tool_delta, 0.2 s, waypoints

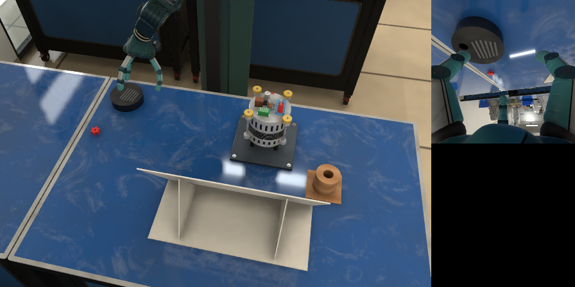R -271 882 965, -20 86 -47, 54 -30 -79, 128, tips 0 -72 152, 63 36 152, -63 36 152. Base. Camera 981, -1 78 63, 100 1 0

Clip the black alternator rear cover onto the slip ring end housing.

R494480511512515468501t500500500i500500500m500500500 B500500500
